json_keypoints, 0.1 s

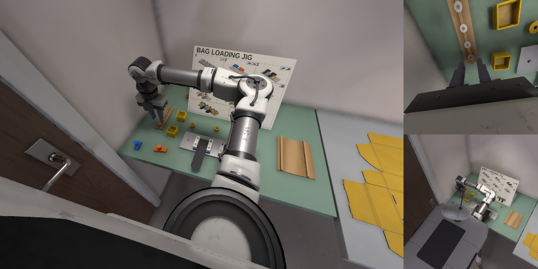R 628 339 885, -1 1 -100, 2 -100 -1, 28. Base. Camera 240 20 1376, 57 16 -81, 27 -96 0
{"arm": {"points": [629.1, 337.6, 1004.5, 627.8, 362.5, 884.7, 628.6, 314.7, 884.3]}, "base": [0.0, 0.0, 0.000]}

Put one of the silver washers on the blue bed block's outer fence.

{"arm": {"points": [628.9, 337.5, 982.6, 627.9, 362.5, 862.8, 628.3, 314.7, 862.4]}, "base": [0.0, -0.3, 0.000]}
